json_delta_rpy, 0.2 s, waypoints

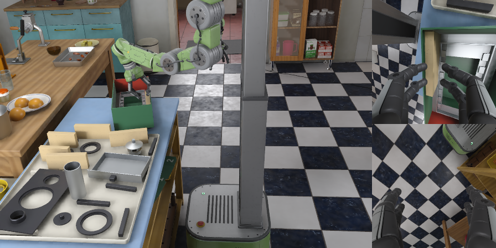R 65 -597 881, 0 0 -100, 69 72 0, 126, tips 18 -74 147, 18 74 147, -18 74 147, -18 -74 147. L 419 -56 939, -28 -7 -96, 93 22 -29, 28, tips 18 23 147, 18 -22 147, -18 -22 147, -18 21 147. Base. Camera -5 1694 1756, 11 -87 -49, -99 -9 -5

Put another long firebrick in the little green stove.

{"right": {"position": {"x": -0.2, "y": 0.1, "z": 0.1}, "index": {"index_x": 0.0, "index_y": -0.1, "index_z": 0.0}, "middle": {"middle_x": 0.0, "middle_y": -0.1, "middle_z": 0.0}, "ring": {"ring_x": 0.0, "ring_y": 0.1, "ring_z": 0.0}}, "left": {"position": {"x": 8.1, "y": 16.4, "z": 20.7}, "rotation": {"roll": 1.5, "pitch": -1.1, "yaw": 6.4}, "grip": 0.31, "thumb": {"thumb_x": 0.0, "thumb_y": 4.7, "thumb_z": 0.0}, "index": {"index_x": 0.0, "index_y": -5.4, "index_z": 0.0}, "middle": {"middle_x": 0.0, "middle_y": -5.0, "middle_z": -0.1}, "ring": {"ring_x": 0.0, "ring_y": 5.2, "ring_z": 0.0}}, "base": {"forward": -0.1, "left": 0.2, "turn_left": 0.0}}
